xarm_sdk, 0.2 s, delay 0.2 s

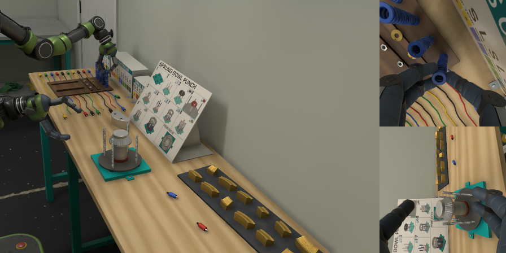R 323 -260 197, 74 -57 -35, -47 -8 -88, 80, tips 0 -49 145, 12 48 146, -12 48 146. L 683 472 103, -4 3 -100, 77 -63 -5, 9, tips 0 12 144, 12 -15 146, -12 -14 146. Base. Camera 63 -1428 783, 47 77 -44, 87 -48 9
right.set_servo_cartesian([322.5, -260.1, 196.7, -111.6, -19.0, -120.3])
right.set_gripper_position(539)
right.move_thumb(0.0, -48.9, 144.9)
right.move_index(11.5, 48.0, 146.4)
right.move_middle(-11.5, 48.2, 146.4)
left.set_servo_cartesian([683.3, 472.4, 102.9, -177.2, 0.1, 50.5])
left.set_gripper_position(62)
left.move_thumb(0.0, 11.8, 144.0)
left.move_index(11.5, -15.3, 146.0)
left.move_middle(-11.5, -13.7, 145.9)
base.move(0.0, 0.0, 0.0)

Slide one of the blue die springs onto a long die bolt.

right.set_servo_cartesian([322.6, -260.1, 196.6, -111.7, -18.9, -120.3])
right.set_gripper_position(541)
right.move_thumb(0.0, -49.2, 144.9)
right.move_index(11.5, 48.3, 146.3)
right.move_middle(-11.5, 47.9, 146.4)
left.set_servo_cartesian([687.0, 443.8, 155.1, -177.2, 0.1, 47.4])
left.set_gripper_position(0)
left.move_thumb(0.0, -1.5, 137.6)
left.move_index(11.5, -3.8, 141.5)
left.move_middle(-11.5, -2.7, 141.3)
